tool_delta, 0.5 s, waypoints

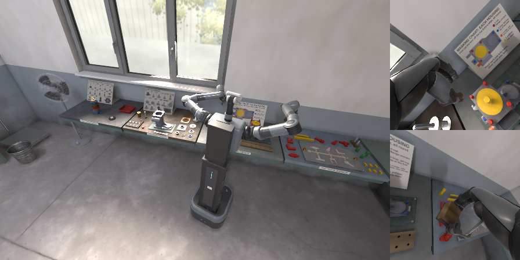R 914 843 1335, 0 100 0, 75 0 66, 42, tips 16 15 124, 26 73 125, 6 73 124, -15 73 121. L 342 869 1679, 1 100 1, -45 2 -89, 38, tips 17 -20 123, 26 -74 125, 6 -74 125, -13 -40 66. Base. Camera 1221, 2 60 80, 100 -4 0

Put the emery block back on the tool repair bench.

R500500500500500500485t503535491i497481495m502491497r502494499 L430509477498500503501t500500500i500500500m500500500r500500500 B500500500
